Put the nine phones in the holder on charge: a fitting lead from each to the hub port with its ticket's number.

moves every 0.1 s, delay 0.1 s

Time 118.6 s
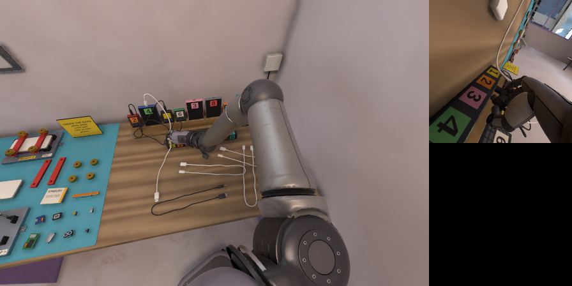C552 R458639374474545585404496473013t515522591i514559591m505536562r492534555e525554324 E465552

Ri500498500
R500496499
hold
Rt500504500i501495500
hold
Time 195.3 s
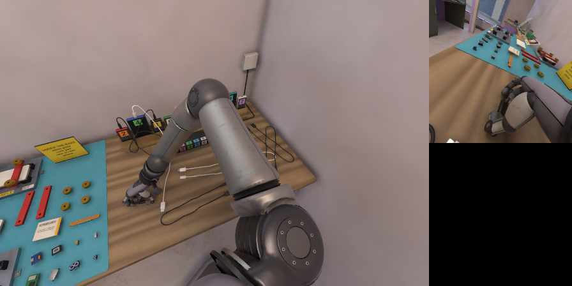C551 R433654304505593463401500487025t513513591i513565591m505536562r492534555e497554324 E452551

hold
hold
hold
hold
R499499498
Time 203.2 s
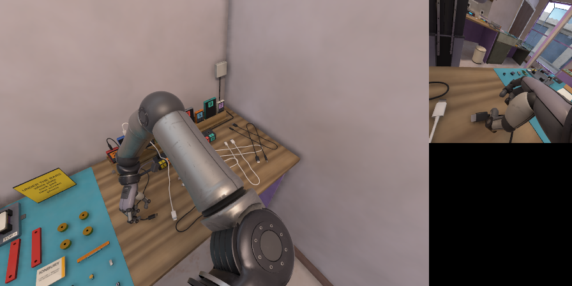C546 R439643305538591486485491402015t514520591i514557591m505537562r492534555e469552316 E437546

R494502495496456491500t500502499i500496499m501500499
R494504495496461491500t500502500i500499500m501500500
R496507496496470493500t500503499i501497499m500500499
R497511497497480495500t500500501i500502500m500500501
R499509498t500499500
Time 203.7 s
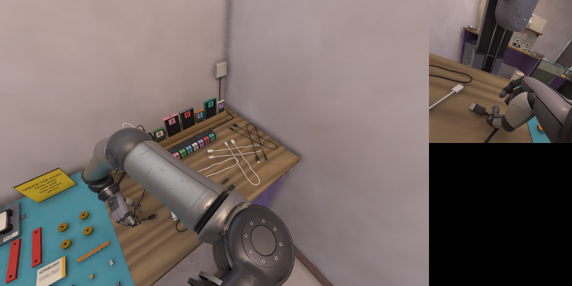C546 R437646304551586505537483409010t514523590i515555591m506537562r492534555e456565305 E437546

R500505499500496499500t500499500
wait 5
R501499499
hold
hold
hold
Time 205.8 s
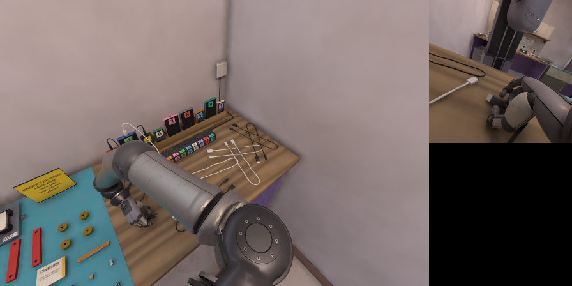C546 R443655307553585505541479411012t514522590i515557591m506537563r492534555e456572306 E437546

Rt500504500i500497500
Rt500505500i500496500
Ri500496500
Ri500496500
Ri500496500
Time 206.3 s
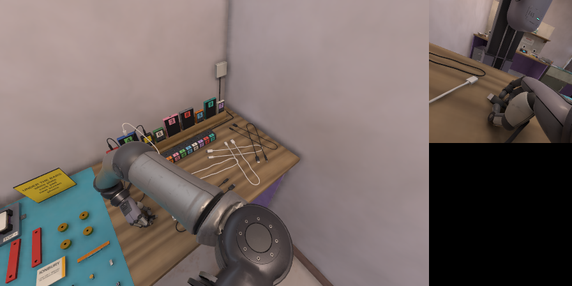C546 R443655307553585505541479411006t514526590i515553591m506537563r492534555e456572306 E437546

Rt500501500i500496500
Rt500499499i500498499m500500499
Rt501503498i501496498m500500498r500500499
Rt501505498i501495498m500500497r500500497
hold
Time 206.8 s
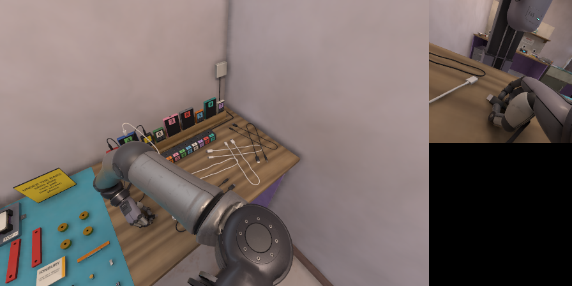C546 R443655307553585505541479411005t514526590i515551591m506537561r492534555e456572306 E437546

Rm500500497r500500498
R501500499502500501500i501495498r500500498
R501501499504500502500m500500497r500500498
R501501499505500503500
R500501499506500503500m500500497r500500498
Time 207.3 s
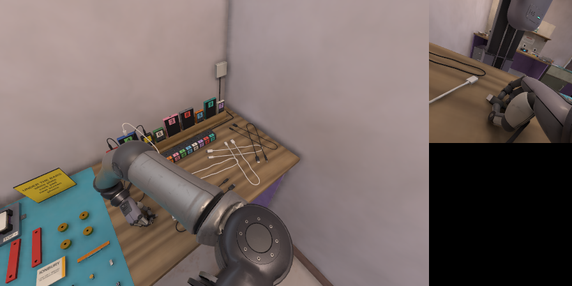C546 R443655307552585507541482410005t515526591i516550592m506537557r492534551e456570306 E437546

R500502499506500503500
R500502499506500502500
Rm500500498r500501498
R500500499502500501500
hold
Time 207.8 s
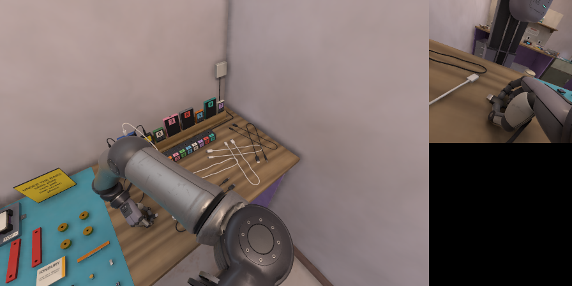C546 R443656307549586514541491409005t515526590i516550592m506537554r492535548e456567305 E437546

hold
Rt500505498m500501499r500501499
hold
R500501499m500501500r500501500
Rt500504498i500496498m500500501
R500502499t500504499r500500501
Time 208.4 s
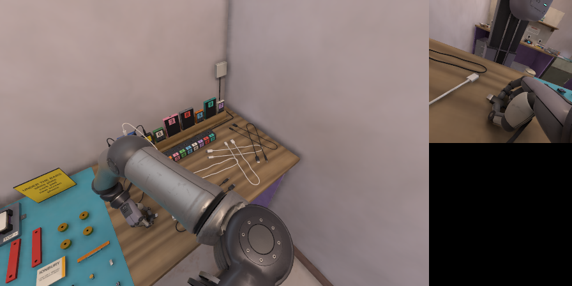C546 R443656307548586514541491409005t515526590i515550592m506538553r492536547e456567305 E437546

Rm500499502r500499501
Rt500503499r500499502
hold
Rm500500501
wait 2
Rt500507498i502493497m500500501r500500501
R501500499t500513494i502488493
R501497499t501517491i503484490m500500499r500500499
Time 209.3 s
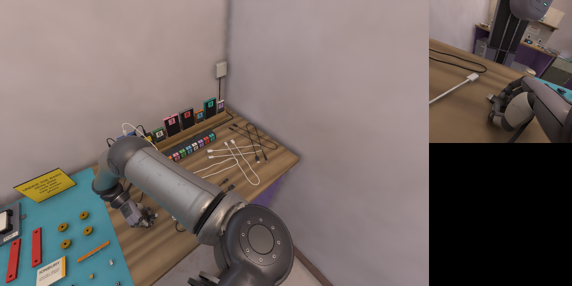C546 R443656307548586514542491409005t516527590i516550592m506537556r492535550e456567305 E437546

R501492499r500501498
R500484499m500500498
R500479499m500501498
R500482499r500500499
hold
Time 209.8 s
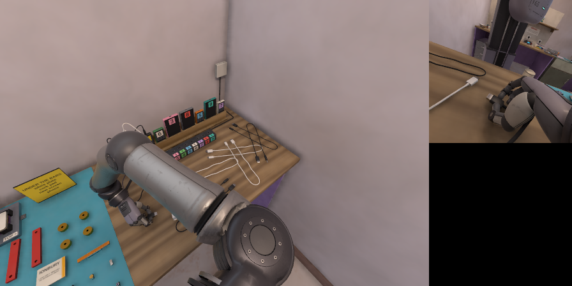C546 R443651307548586514542491409005t515527591i516550592m506538554r492536548e457562306 E437546

hold
hold
hold
R502490505505501501500
R504481513513502504500
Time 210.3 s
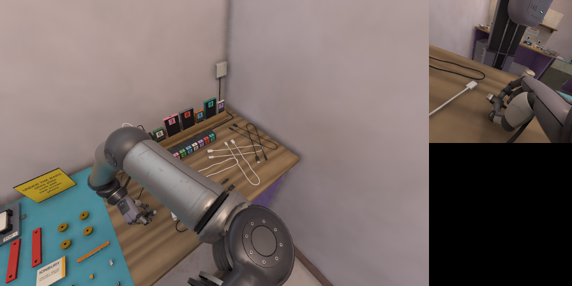C546 R443649307548586515541492409005t515527591i516550592m506538553r492536547e457561306 E437546

R506479523526506509500e508453492
R509483530538509514500e508445483
R511488537544511520500e509444476
R511491542545512525500e509450472
R511494544541513531500e509458472
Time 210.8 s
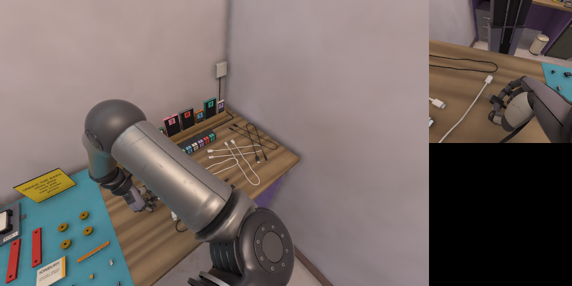C546 R446643321536579549528541413005t515527591i516550592m506538553r492536547e460543301 E437546

R511495544536512535500
R510495543528512539500
R510495542522511542500
R509494543516510546500
R509494544511509549500
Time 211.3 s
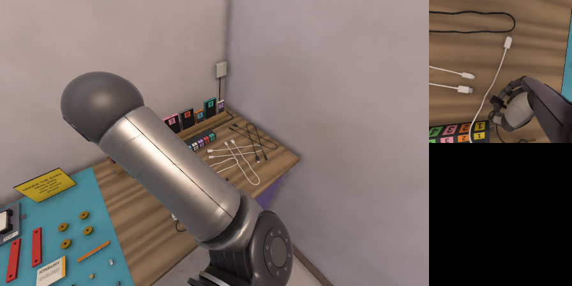C546 R450641341510561578477578442005t515527591i516550592m506538553r492536547e465529294 E437546

R509492545505508552500e572503569
R509491544501506553500
R507491541497503550500
R506491537495499545500
R504493532494495537500e592548533
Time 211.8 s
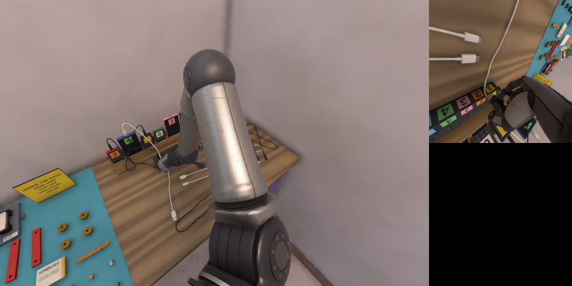C546 R452637361474552581423539450005t515527591i516550592m506538553r492536547e497531320 E437546

R502495528493492530500
R498500526492489523500
R496504526492488518500
R495509522494490512500
R493512518
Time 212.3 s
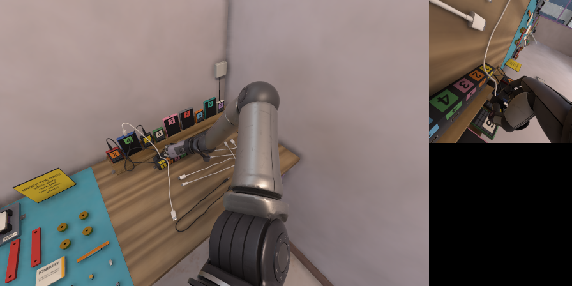C546 R451636374444544570422500438005t515527591i516550592m506538553r492536547e523551331 E437546

R491510508
R489505500
R488501494500500500500
R489500493
R490500493
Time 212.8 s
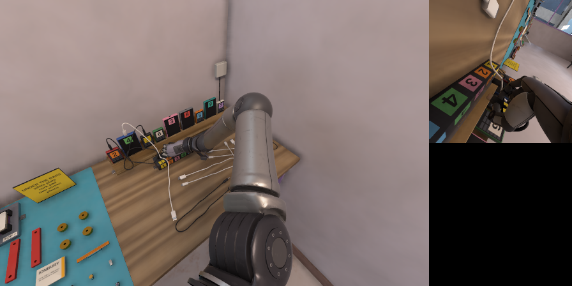C546 R447639376440544567424496435005t515527591i516550592m506538553r492536547e522559333 E437546

R492500494
hold
hold
R499499499
R499499499
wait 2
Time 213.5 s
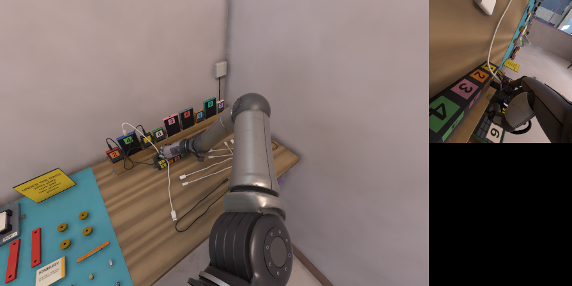C546 R444639374440544567424496435005t515527591i516550592m506538553r492536547e521559333 E437546

hold
R500501499
R500503498500500501500
R500505498
R500505499
R500505499t501516492i503485491
R499504499
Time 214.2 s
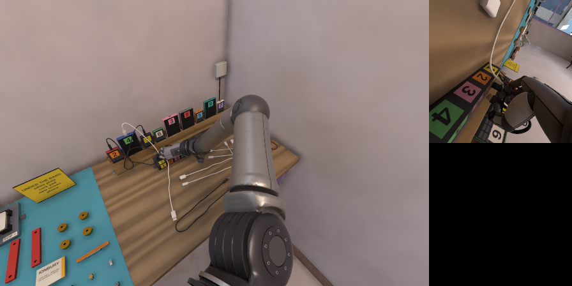C546 R444641374440543567424495435005t515527591i516550592m506538553r492536547e521561333 E437546

R499504499502500498500
R499505499502500497500
R499504499502500497500
hold
hold
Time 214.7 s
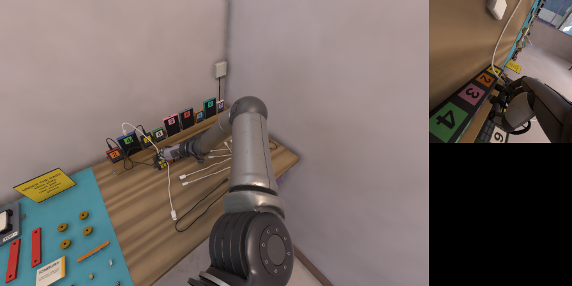C546 R444643375441543568424498435005t514527591i515550592m506538553r492536547e520561334 E437546

R500502499
hold
hold
hold
Rt504522486i505480486
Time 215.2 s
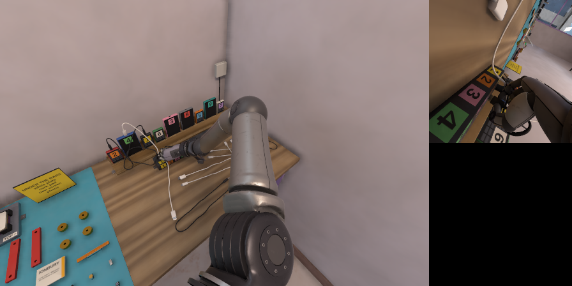C546 R444643374441543568424499435005t514527591i515550592m506538553r492536547e520561334 E437546

R500503499501500499500t504524485i505478484
R499505499501500498500t504524484
R499507499
R500508500i505478483
R500508500
hold
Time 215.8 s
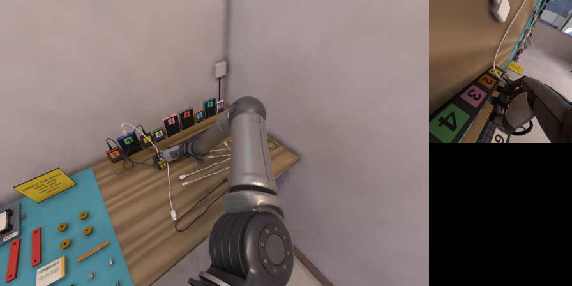C546 R443644374441543568424500435005t512527591i515550592m506538553r492536547e519562334 E437546

hold
hold
hold
hold
hold
R500501499e505503500
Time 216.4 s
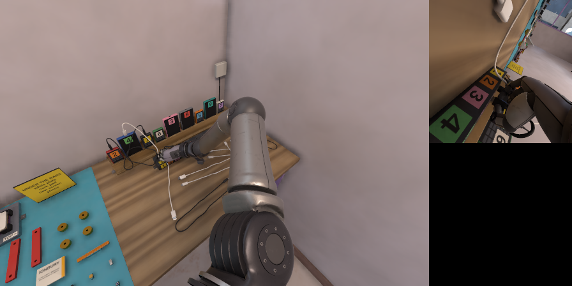C546 R443644374441543568424500435004t511527591i515550592m506538553r492536547e519562334 E437546

R500500499t506521487i504480486m500500499e504502500
R500498499t505519489i503482488
Rt505517490i503483489
R500498499t504513493i502488493m500499502r500500501
Rt503503497i500498497m500498506r500499504
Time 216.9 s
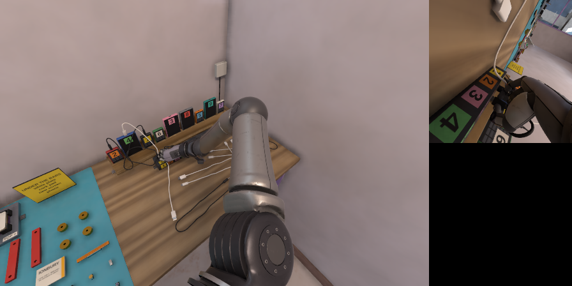C546 R444644374442544568424500435004t513527591i517550593m506538553r492536547e520562333 E437546

Rt502496500i498505499m499500507r500500506
Rt502494500i497507499m499501506r500498507
Rt501494501i498507500m500500505r500499504
Rt500497500i499504500r500499502
Rr500500501
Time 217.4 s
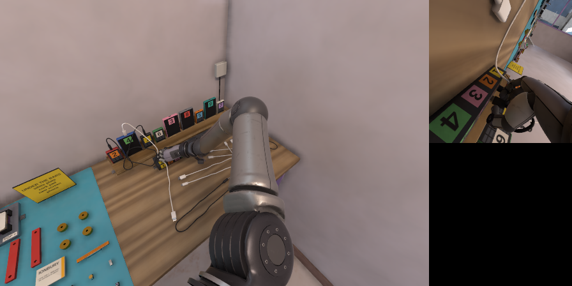C546 R444644374442544568424500435013t515521591i514557591m505536562r492534555e520562333 E437546

hold
R499496499499501500500i499500500
R499494500498502499500t500501500
R498492501498502499500
R498492501498502498500
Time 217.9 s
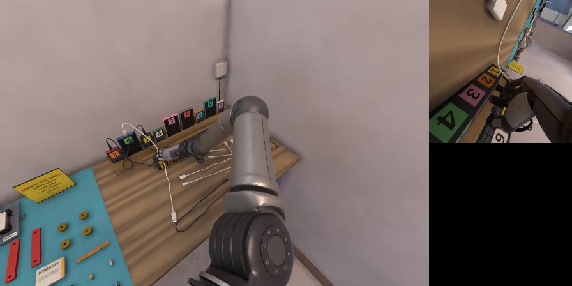C546 R444643374443545568423500436013t514522591i514558591m505536562r492534556e521561333 E437546

R498494501
hold
Ri500499501
hold
hold
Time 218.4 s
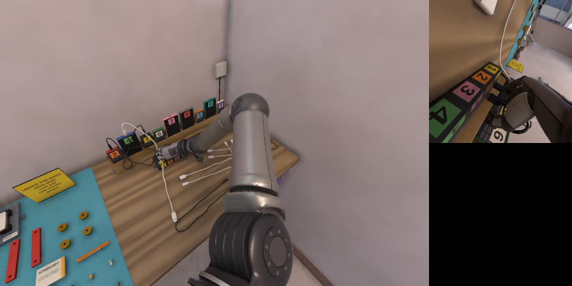C546 R443641375444547568422500437012t515522591i514557592m505536562r492534556e520559333 E437546

R499496500
R498494500501500501500
R497491499
R498491499i500500499
hold
hold
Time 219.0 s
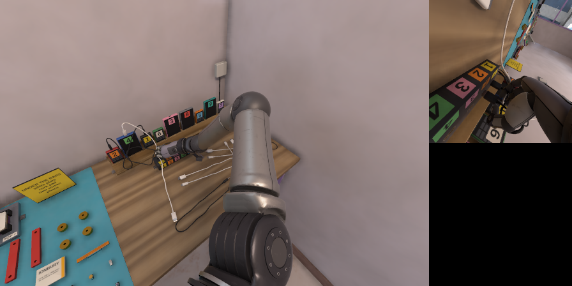C546 R443638375444546569422500437011t515522591i514556592m505536562r492534556e521557333 E437546

R499499499
Rt500504500i500496500
Rt500505500
Ri501495500
Ri501495500
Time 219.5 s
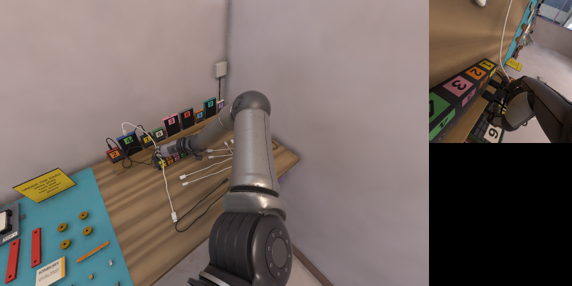C546 R442638375444546569422500437006t515526591i515553591m505536562r492534556e521557333 E437546

Ri501495500
Rt500501500i500495500
Rt500502500i500495500
Rt500503500i500495500
Rt500504500i501495500
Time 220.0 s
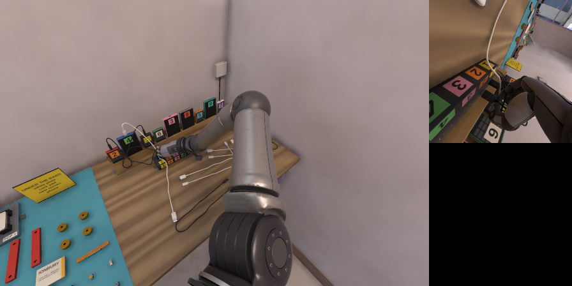C546 R442638375444546569422500437000t515529591i516546592m505536562r492534556e521557333 E437546

Rt500504500i501495499
Rt500501499i500499499
Rt501504497i501496497m500500499r500500499
Rt501505497i501495497m500500497r500500497
R500500499
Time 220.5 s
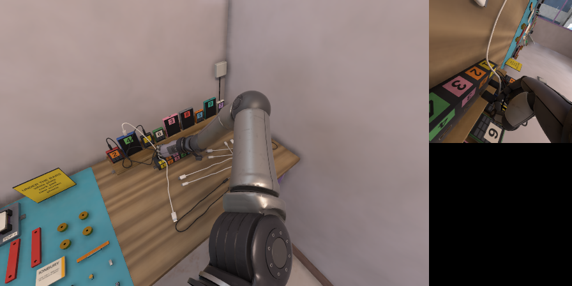C546 R442638375444546569422500437000t515531591i516543592m506536562r492534555e521557333 E437546

R500501499t500506498m500500497r500500498
Ri501494496m500500497r500500498
Rt501507497i501493496r500500498
Rm500500497r500500498
Rr500500498
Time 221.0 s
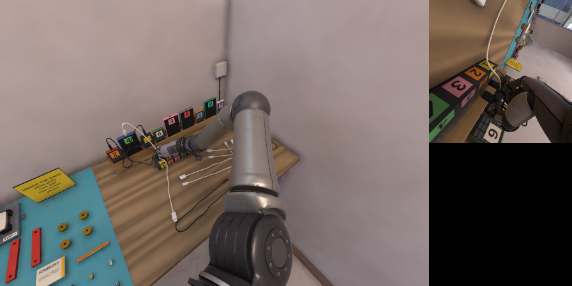C546 R442638375444546569423500437000t515531591i518544592m506536557r492534552e521558333 E437546

Rm500500497r500500498
hold
Rm500501498r500501498
hold
hold
hold
Rr500501499
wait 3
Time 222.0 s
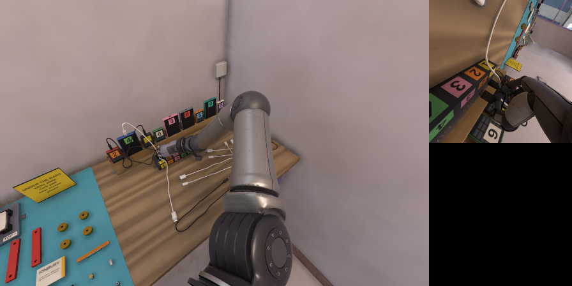C546 R442638375444546569422499437000t515531591i519544593m506537553r492536547e521558333 E437546

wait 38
R501499499
R500497499t500504498i498497497m500500502r500499502
Rt500498499i497504498m500500505r500498505
R499496499t499495500i497509499m500499509r500499506
Ri498510500m500499507r500499505
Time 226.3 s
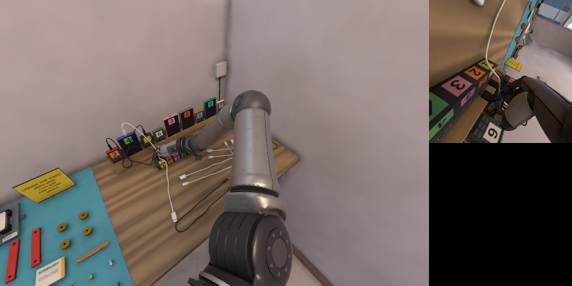C546 R442638375444546569422500437000t515529590i516548591m506537558r492534552e521557332 E437546

Ri499506500r500500504
Ri499502500
hold
hold
hold
Ri500499500
hold
R499499499
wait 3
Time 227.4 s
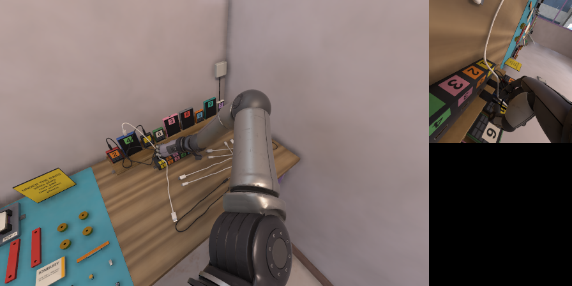C546 R442637375444546569422500437006t514526591i515553591m506536562r492534555e521557333 E437546

R500500500
R500501502t501504499i501496500
R500501502t501502499i500498500
R500501501t501504498i501496498m500500498r500500498
Rt500498500i499500500m499500500r500499500
R500500499t500501500i500498500
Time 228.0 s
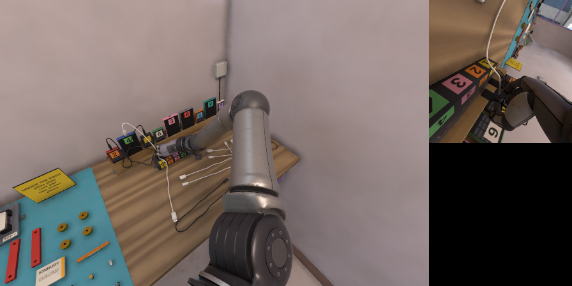C546 R442638376444546569422500437001t515529589i515549591m505536561r492534554e520557333 E437546

R500501498t500501501i500500501m500500501r500500501
R500502499t500501500i500499500
R500503499t500504499i500496499m500500498r500501498
R500503499t500501500i500499500m500501500r499500500
Rt500503499i500498499m500500499r500500499
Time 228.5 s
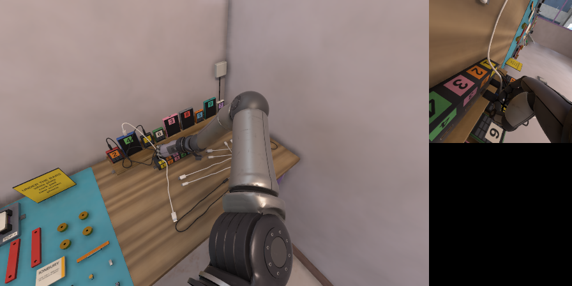C546 R442639376444546569422500437000t515531590i515547591m505536561r492534554e520558333 E437546

Rt500499501i500502501m500500502r500499502
hold
hold
hold
R500502499t501499501
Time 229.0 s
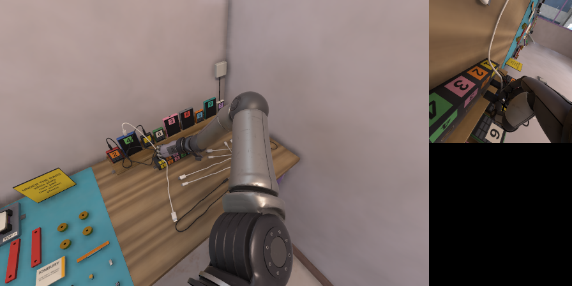C546 R442639376444546569422500437000t514531590i516549592m505536563r492533556e520558333 E437546

R500503499r500501500
R501504499
R503505499t502498501i499500500
hold
R504505499t504499501
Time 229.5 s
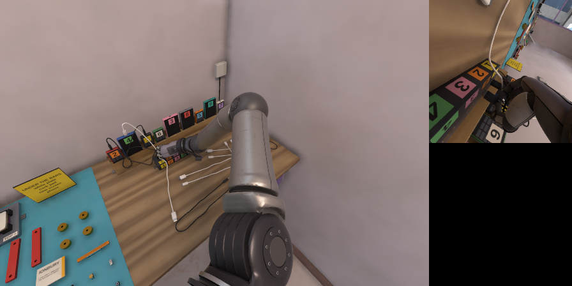C546 R442639376444545569423500437001t512529590i515549592m505536563r492534556e520559333 E437546

R503506499
hold
R502506499t506501501
Rt507501501
Rt508502500
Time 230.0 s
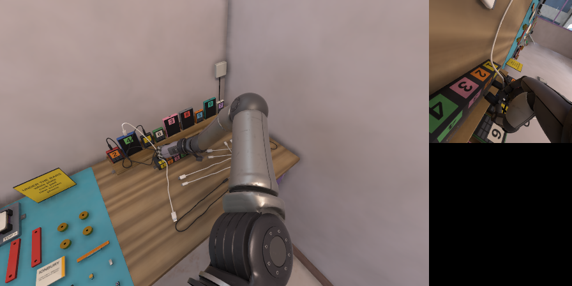C546 R443640376443545569423500437002t511528591i515549592m505536563r492534556e520559334 E437546

Rt509502500
Rt510503500
hold
R501503498t511503499
R500502498t511504499
R500501498t511504498
R500501498t510499498i499504499
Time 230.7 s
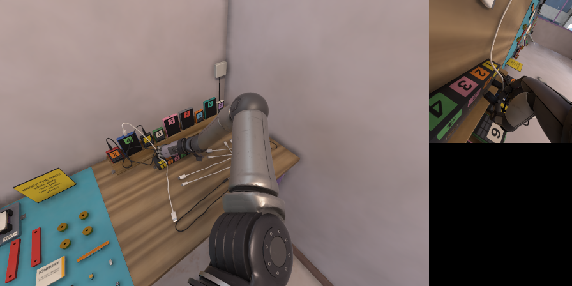C546 R442639376443545569423500437002t513528591i515549592m505536563r492534556e520559333 E437546

R500501498t510494500i499507500
Rt508493500i499507500e505503500
Rt507495500
Rt505497499
R501503499500500500500t504498500
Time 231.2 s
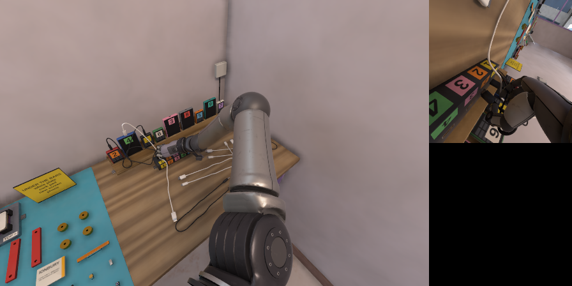C546 R442639376444546569423500437012t518522590i514557592m505536563r492534556e521559333 E437546

Rt503498500
Rt502499501
Rt501499501
Rt500500501
Rt499500501
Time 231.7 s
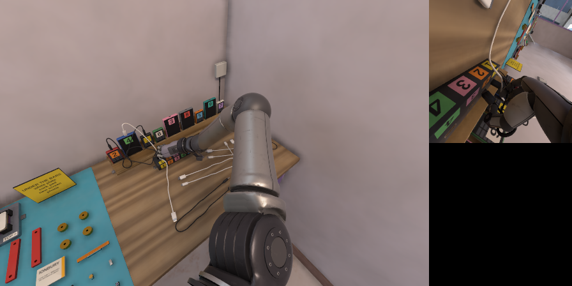C546 R443639376444545569423500437014t518520590i514557592m505536563r492534556e521559333 E437546

Rt499501501
hold
Rt500501500
Rt500502500
Rt499504500i500498500
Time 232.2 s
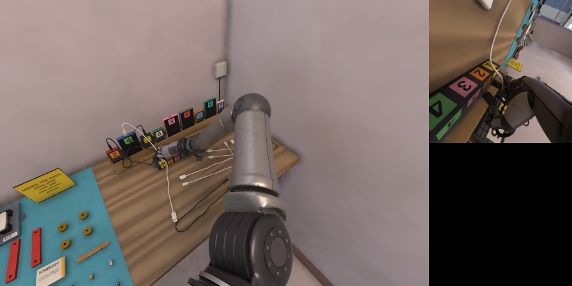C546 R443640375444546569423500437014t516521591i514557592m505536563r492534556e521559333 E437546

R498499499t499504499i500497499m500500499r500500499
R497498498t500507497i501493497m500500497r500500497
R497497497t501510496i502491496
R497497496m500500497r500500498
R497498497t502507498i501495499m500500497r500500498
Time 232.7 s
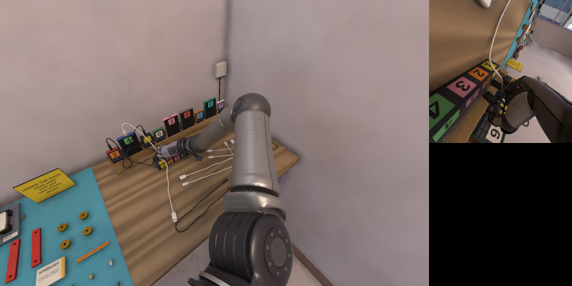C546 R442639375444545569423500437001t514529588i516549589m505536560r492534553e521559333 E437546

Rt501504499i500497500r500500498
Rt501500501i500500501m500500497r500500498
Rt500496503i499504503r500500498
Rt500497502i499503502m500501499r500501498
Rm500500502r500500501
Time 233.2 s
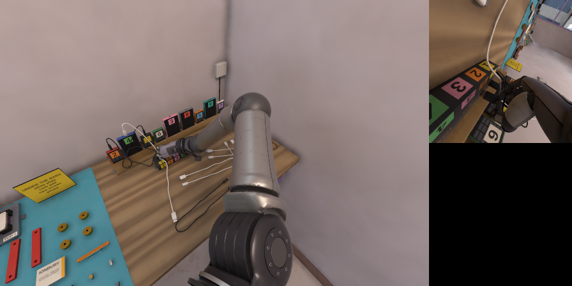C546 R442639375444545569423500437000t514531589i516548590m505536556r492534551e521559333 E437546

Ri500500501m500500504r500500502
Rt501500501r500499503
Rm500500503
Rr500500502
Rt501497501i499503500m500500502r500500503
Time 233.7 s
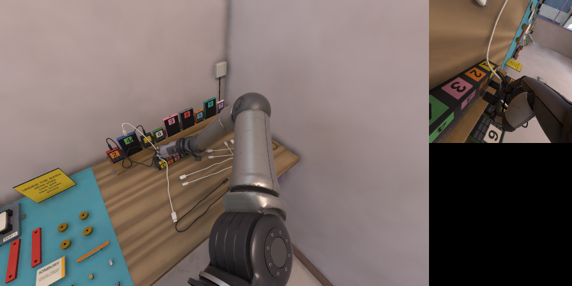C546 R442639375444546569423500437001t513529590i515550592m505536560r492534553e521559333 E437546

Rt502496501m500500502
Rt502496501
Rt503497500
R500501499t503498500
Ri500501500
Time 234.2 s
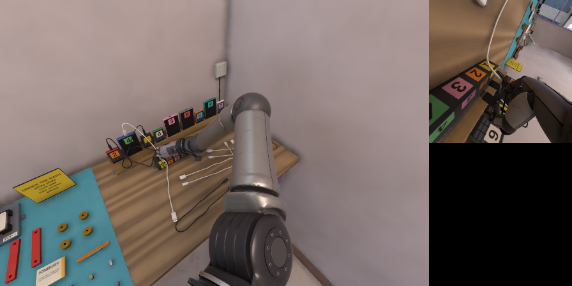C546 R442639375444546569423500437007t513525591i515552592m505536562r492534556e521559333 E437546

hold
Rt503500501i500502500
R499499499
Rt504501500
R499500499
